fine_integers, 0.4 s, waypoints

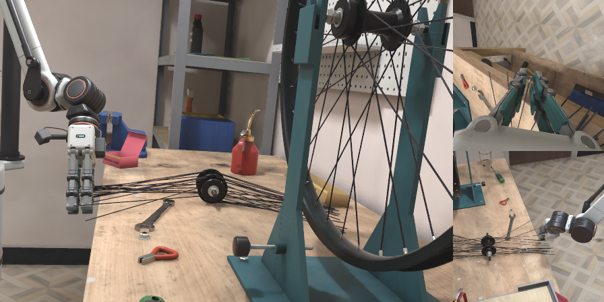R 565 -25 -4, 45 -39 -81, -52 62 -59, 14. Camera 1303 -672 275, -52 84 -15, 84 54 10
56499,-2546,-372,-9797,25545,-7894,1416

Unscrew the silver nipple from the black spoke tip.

56548,-2617,-497,-12095,27704,-2352,1300
